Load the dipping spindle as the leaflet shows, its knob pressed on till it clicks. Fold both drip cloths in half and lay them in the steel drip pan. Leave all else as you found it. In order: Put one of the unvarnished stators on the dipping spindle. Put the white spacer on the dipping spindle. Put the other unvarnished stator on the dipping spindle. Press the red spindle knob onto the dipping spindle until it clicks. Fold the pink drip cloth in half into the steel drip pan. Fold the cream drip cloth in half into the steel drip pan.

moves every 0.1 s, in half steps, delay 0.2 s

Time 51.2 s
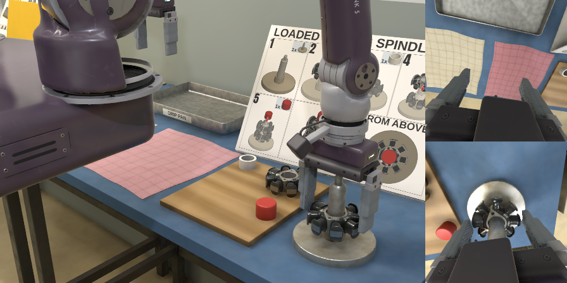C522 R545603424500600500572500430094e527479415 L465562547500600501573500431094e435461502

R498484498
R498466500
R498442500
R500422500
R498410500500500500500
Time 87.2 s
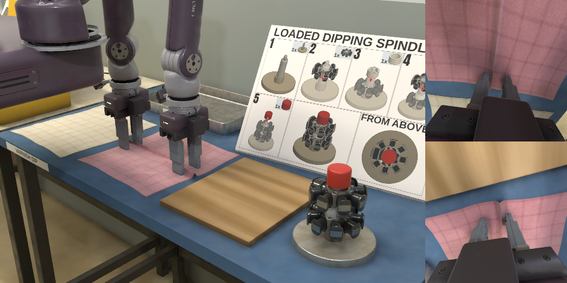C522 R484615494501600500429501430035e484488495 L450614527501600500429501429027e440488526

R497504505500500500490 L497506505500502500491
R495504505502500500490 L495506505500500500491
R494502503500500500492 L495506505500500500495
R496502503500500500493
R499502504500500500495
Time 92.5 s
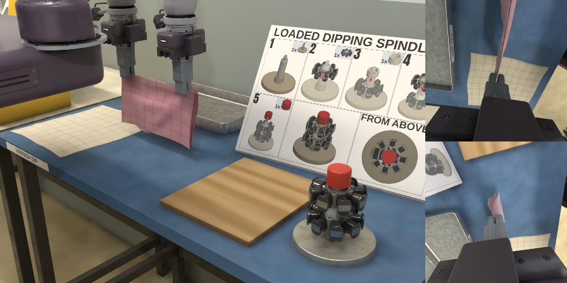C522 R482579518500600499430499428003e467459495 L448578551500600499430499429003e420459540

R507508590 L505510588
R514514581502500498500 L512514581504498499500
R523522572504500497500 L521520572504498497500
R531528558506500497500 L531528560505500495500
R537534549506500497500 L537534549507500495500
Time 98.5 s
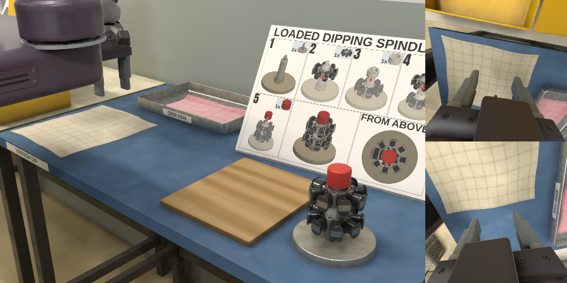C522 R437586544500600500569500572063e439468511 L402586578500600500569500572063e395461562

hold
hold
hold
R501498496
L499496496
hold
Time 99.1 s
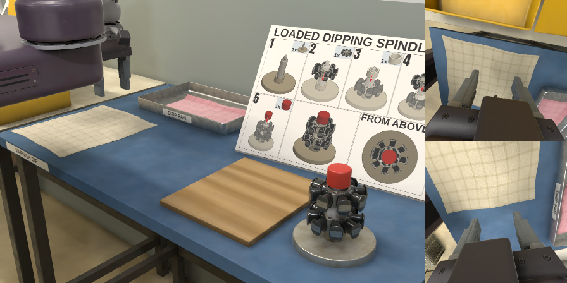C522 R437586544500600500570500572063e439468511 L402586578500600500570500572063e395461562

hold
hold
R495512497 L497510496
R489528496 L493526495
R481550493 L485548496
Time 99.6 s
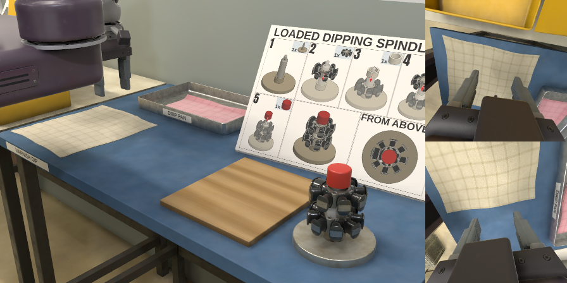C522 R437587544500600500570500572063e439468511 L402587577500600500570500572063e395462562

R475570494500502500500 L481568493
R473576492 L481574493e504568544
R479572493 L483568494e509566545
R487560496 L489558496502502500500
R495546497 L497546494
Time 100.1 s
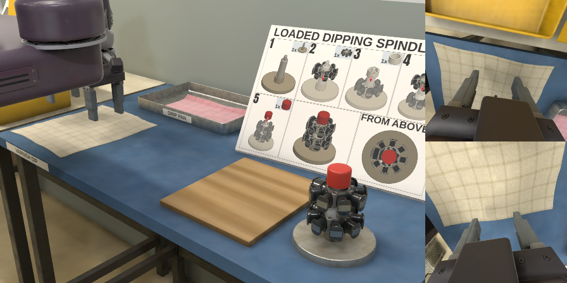C522 R431605542500600499570501571063e434483518 L397604577500600499570501572063e396477573

R499532496 L499530496
R501520496 L500518498
R500512498 L500512498
R500510498 L500510498
R500510498 L500508498
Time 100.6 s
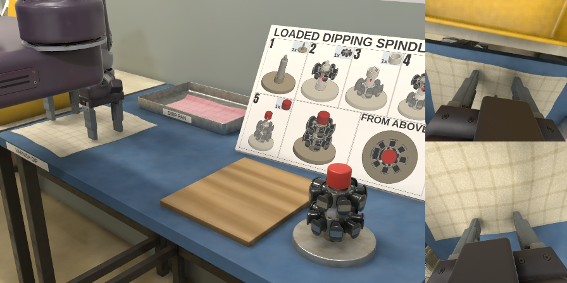C522 R430614542500600499570500571063e434490520 L397613576500600500570500571063e397486576

R500508498 L500508498
R500506498502500500503
R500506498500500500503
hold
hold
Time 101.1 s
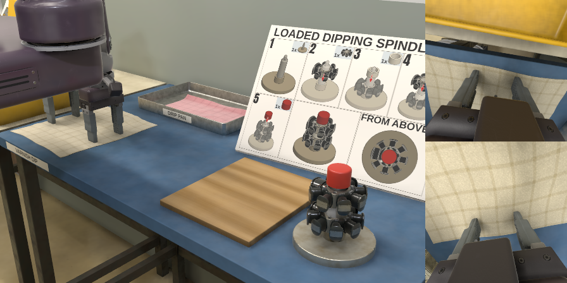C522 R430615542500600500570499571065e433491520 L397615576500600500570500571063e397488577

R500506498500500502497
hold
R500506498500500500500
R499506496
hold
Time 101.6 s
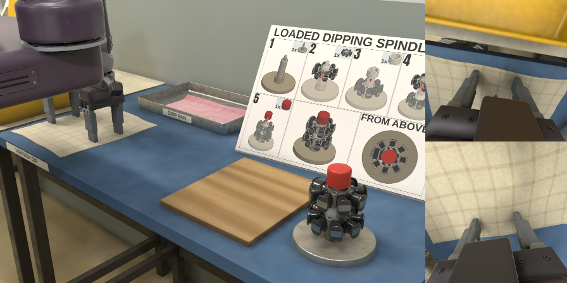C522 R430615542500600500570500571063e434491520 L397614576500600500570500571063e397488577

hold
L502502498
R499506496500500500490 L502502498500500500490
L502504498
R501506496500500500490 L501504496500500500490
R503506495 L501504496500500500490
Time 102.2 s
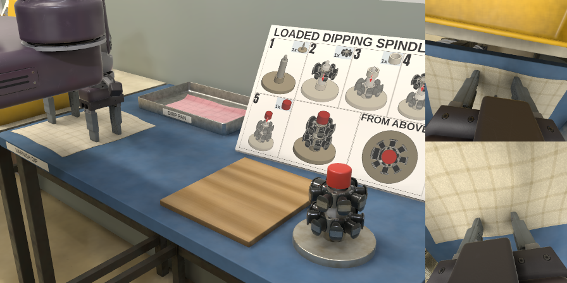C522 R430615542500600500570500571054e433491520 L397615576500600501570499571054e398488576

R503504493500500500490 L503504495500500500490
R505506493500500500490 L503504495500500500490
R505506493500500500490 L503504495500500500490
R505506493498500500490 L503504493498500500490
R505504493498500500490 L505504495498502500490
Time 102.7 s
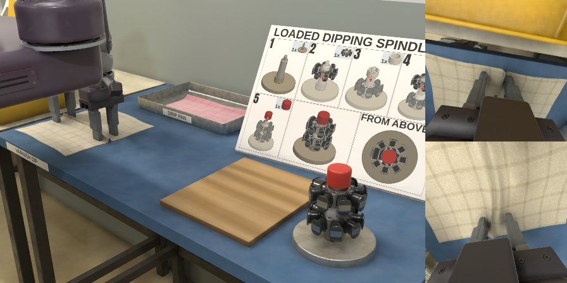C522 R431615542500600501570500571026e434491520 L397615576500600501570499571033e398488576

R505506493500500500490 L505504495500502498490
R505506491500500500492 L503504493500500498490
R505506491498500500492 L503504492498500500492
R505506491 L503504493498500500493
R505506491500500498495
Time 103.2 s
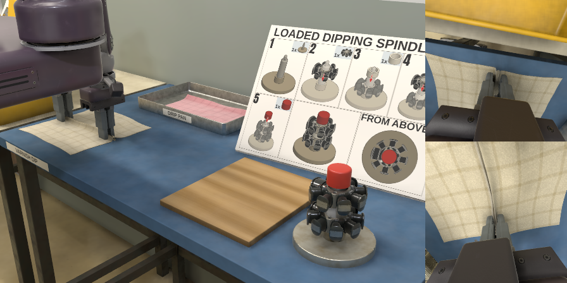C522 R431615542499600501570500571008e434491520 L398615575500600501570499571007e399488576

hold
R503506492498500500500
hold
hold
R505494491 L501492494
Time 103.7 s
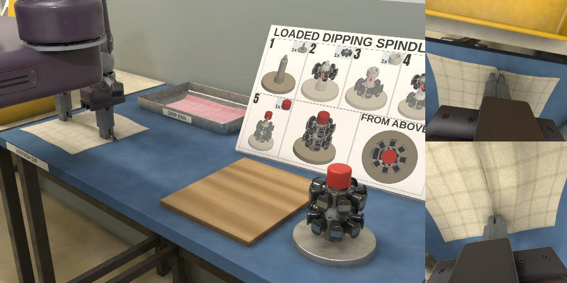C522 R431615542500600501570500571003e434491520 L398615576500600501570499571004e399488576

R505480491 L501478494
R504456497 L502454498500500500495
R505436495 L502434500
R509424495 L508422499
R515420494 L514418498
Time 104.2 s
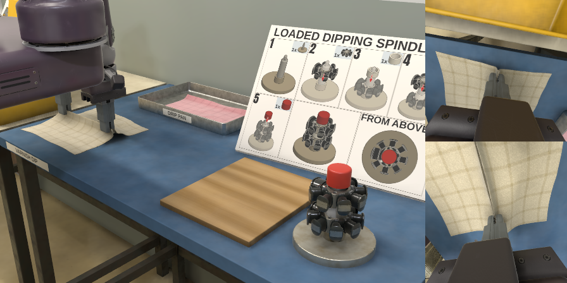C522 R432606541499600501570500571003e435483517 L399606575500600500570500571003e398479572

R525418492 L522418497
R533422491 L530420496
R531436489498498498500 L530432496
R527448490 L524446497
R523456491 L520454495
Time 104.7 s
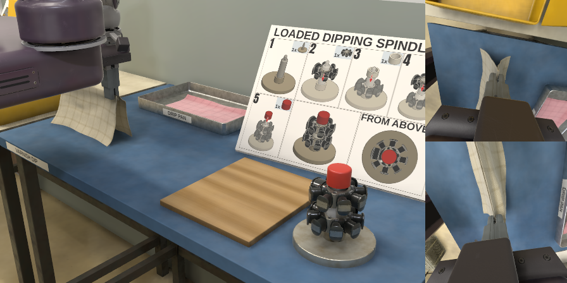C522 R438586540499600501570500572003e440466509 L405585574500600501570500571003e398460561

R519464491 L518464495
R515474492 L512472496
R509486495 L506482497
hold
L500498500500498500500
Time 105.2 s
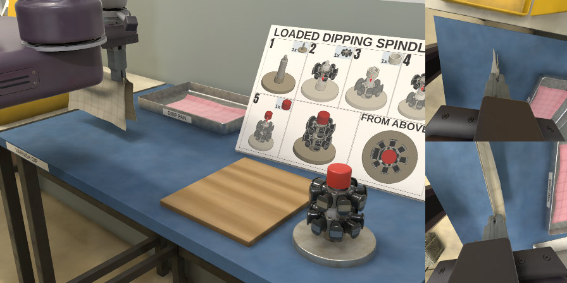C522 R442577540499600501570500572003e442460504 L408577573500600500570500571003e397454555

R501500496
hold
hold
hold
hold
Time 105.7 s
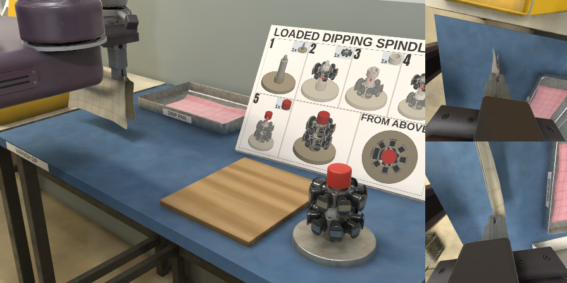C522 R443577540500600500570500572003e442460504 L409576573500600500569500572003e397453555

hold
hold
hold
hold
hold
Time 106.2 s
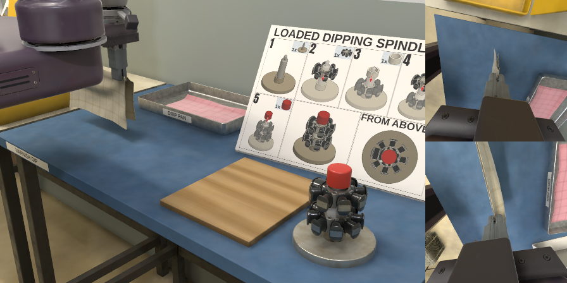C522 R443577540500600500570500572003e442460504 L409576573500600500569500572003e397453555

hold
hold
hold
L498498498
hold
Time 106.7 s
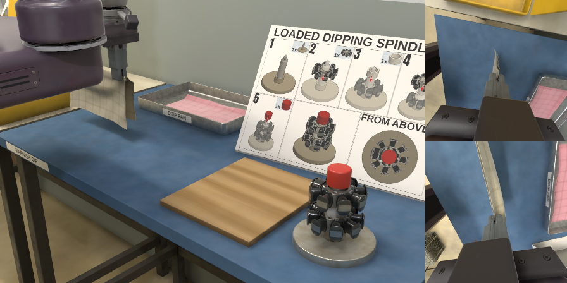C522 R443577540500600501570500572003e442460504 L409576573500600500569500572003e397453555

R509500495 L508500499
R522502497 L520500501
R546504497 L543502502
R569506500 L567504504
R585508502 L584506506
R593508501 L590506505
R595508500 L592506507
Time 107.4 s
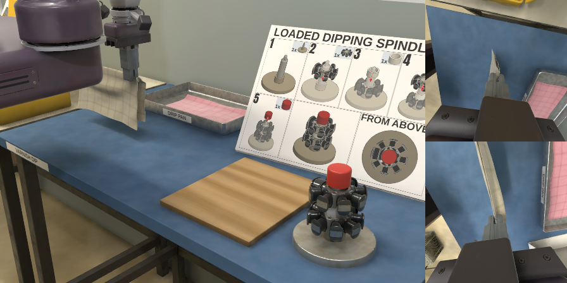C522 R454578540499600500570500572003e451462505 L420577574500600500569500572003e405456554

R593508501 L590506505
R590510505 L586508508
R584514508 L583512512
R573520516501500496500 L572520522502500498500
R562528525 L559528530504500497500
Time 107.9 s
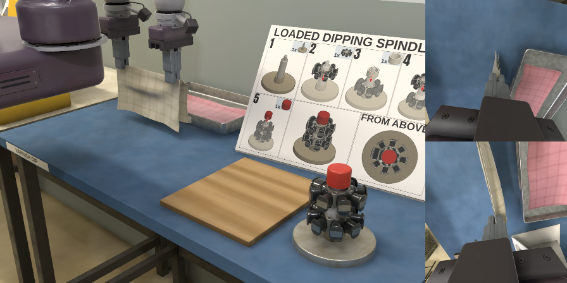C522 R478581543499600500570501572003e465467506 L444580576500600500569500572003e418464554

R551534533503500495500 L548534536505500495500
R546536538505502495500 L540536541505500495500
R542536538505500495500 L536536541505500495500
R542536536505500495500 L536534541505500495500
R541536534505500495500 L536534541505500495500
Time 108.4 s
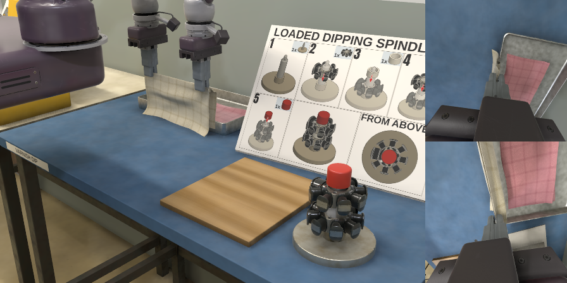C522 R493589552501600503570497572003e473479511 L459589585502600502569498572003e426477559

R539534535505500495500 L536534539505500495500
R537532535505500495500 L534532538505500495500
R537530533505502495500 L531530536505500495500
R535528531505502495500 L529526534505500495500
R534528527505500495500 L529526532505500495500
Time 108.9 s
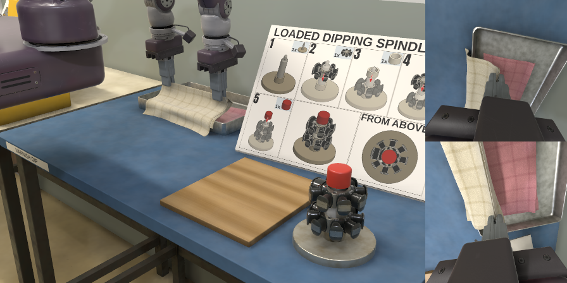C522 R503599562503600507569493572003e478493515 L469598596506600505569493572003e430490564

R532526528 L529524532505500495500
R532524526503500495500 L527524530505500495500
R527522522505500495500 L522522527
R523518519 L517516522504500497500
R516510510 L510508515504500497500
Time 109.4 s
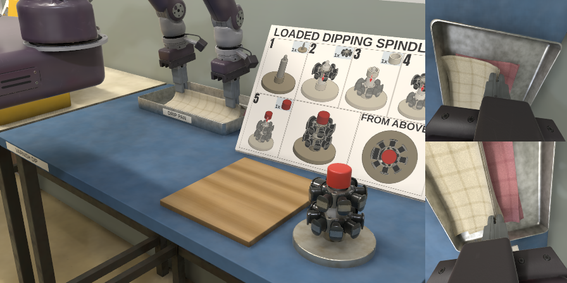C522 R511606570506599510569489571003e481506517 L477605604509599507569488572003e432503567

L503502506
hold
L496498501
hold
R504500499 L501498504
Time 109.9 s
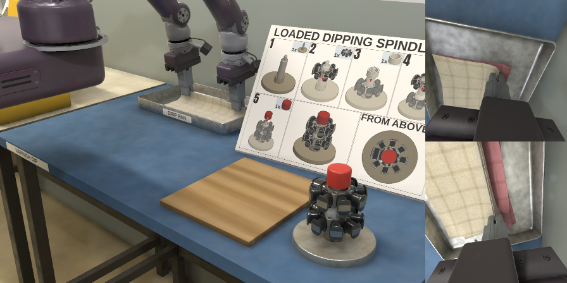C522 R513608573506599512569487571003e482509518 L480607607511599509569487571003e433506567

R509500505500502498500 L503498508502500500500
R513500506502502498500 L508498511
R516500510 L510500515
R515500508502500498500 L510500515504500497500
R513500508 L508498513
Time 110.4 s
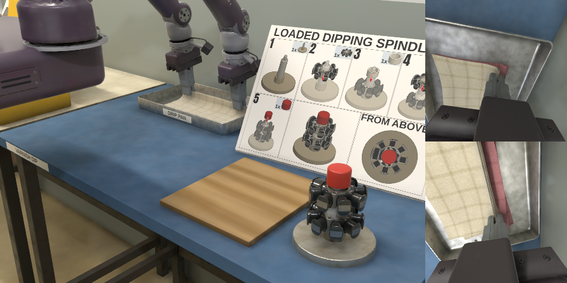C522 R515608575507599513569486571003e482512518 L482607608511599509569486571003e433509567

R509498505 L503498508
hold
hold
R501500494500500498500
hold
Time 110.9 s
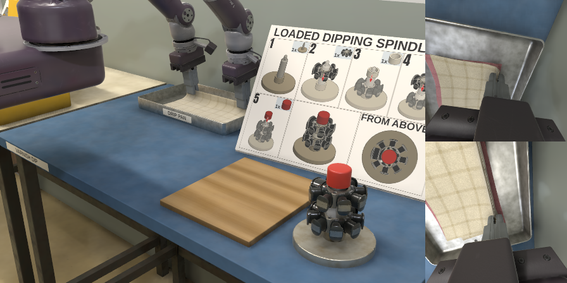C522 R517608577507599513569485571003e482515518 L484608611512599510569485571003e433511568

R501500496500500498510 L496498501502500500510
R506500499502500498505 L499498504502500500505
R509500505504500497497 L505496505502500500509
R509500509504502497505 L507496505
R512502510504502497507 L507498507502500498515
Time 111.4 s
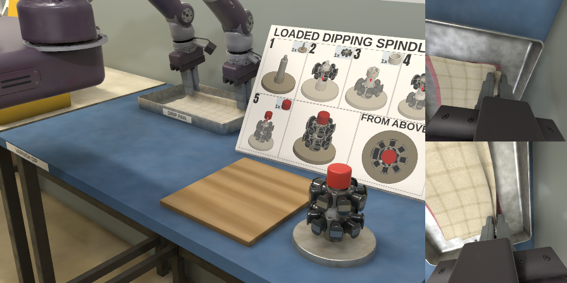C522 R518609577508599514569484571006e483516518 L484608611512599510568484571006e433512568

R514500512505500495500 L507498507
R512500512505500495505 L509496507504500497503
R505482505 L502482502
R497458496500500500505 L495460497500500500500
R490438489496500503500 L491442491
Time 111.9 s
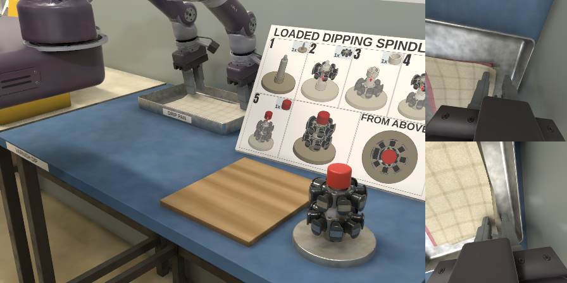C522 R522609581511598518569480570022e483519518 L486607613513598512568482571027e433513568

R486430484495500505500 L488434488496500503500
R486438486495500505500 L490442487
R490456489494500503500 L493458491498500502503
R493476493 L495478495
hold
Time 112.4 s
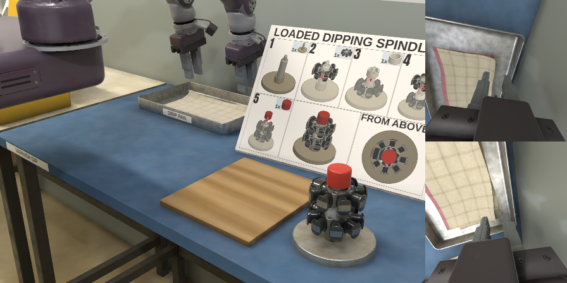C522 R520595579509598515569483570027e483505518 L484594612513599511568483571027e432500567

hold
hold
hold
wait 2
R490492489498500502506 L490492489498500502503
R478486477498500502519 L479486479498500502516
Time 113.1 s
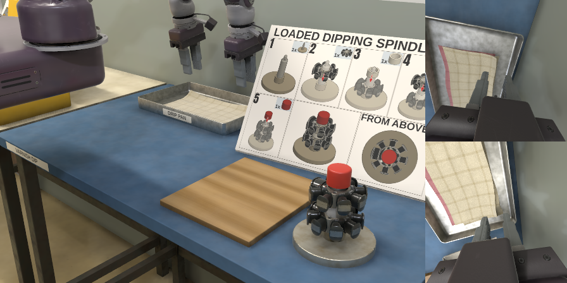C522 R519592578508599514569484570027e482502518 L484591611512599510568484571030e432498567

R462478459496500503500 L462476461496500503500
R443470444494500503515 L446470445495500505516
R432462433493498505500 L436464435495500507500
R427460428491498505516 L431460427493500509515
R427460426489500506500 L429460426493500509500
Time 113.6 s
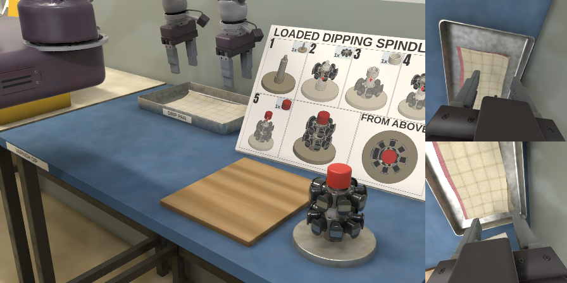C522 R510587568506599511569488571061e478485514 L475586602509599508569488571062e428482563

R429462426489500508513 L431462427493500509513
R431464431491500507500 L434464433491500509500
R438468438491500505504 L441466440493500509505
R455476454493500505500 L455476456495500507500
R472484472 L472484472495500505500
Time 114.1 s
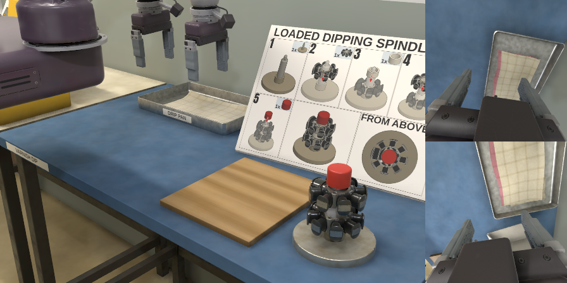C522 R493578551502600504570496572090e470470507 L459577585503600503569496572090e421467555

R488492486496500503500 L488492486
hold
hold
hold
R498498498
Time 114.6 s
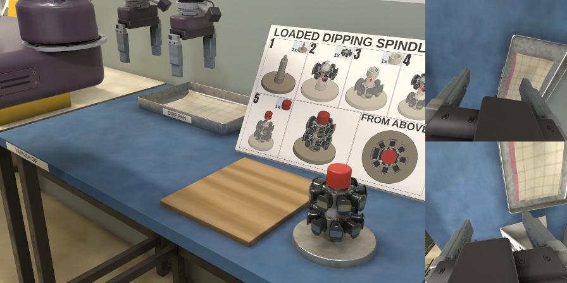C522 R486575544500600500570500572094e467464503 L452574579500600500570500572094e418462552

hold
hold
R496498501
hold
hold
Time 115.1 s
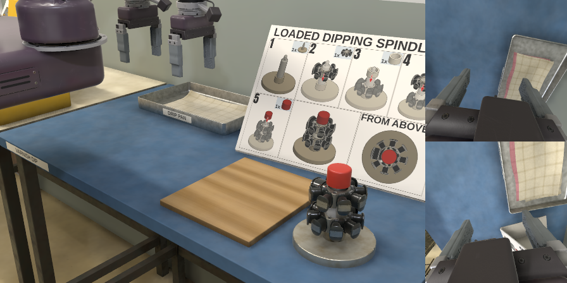C522 R486575544500600500570500572094e467464504 L452574578500600500569500572094e418462552

hold
hold
hold
hold
hold
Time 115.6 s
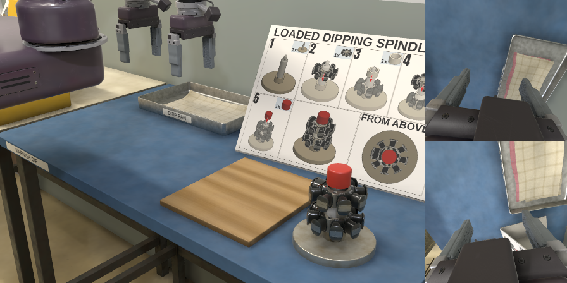C522 R486575544500600500570500572094e467464504 L452574579500600500569500572094e418462552

hold
hold
hold
hold
hold
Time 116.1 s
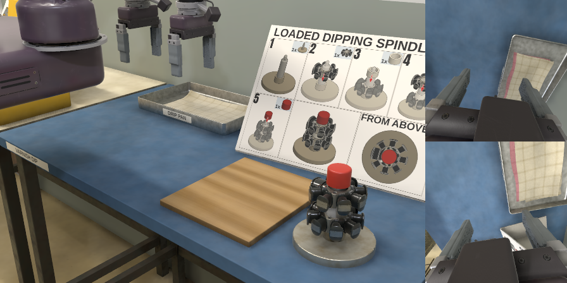C522 R486575545500600500570500572094e467464504 L452574579500600500569500572094e418462552

done
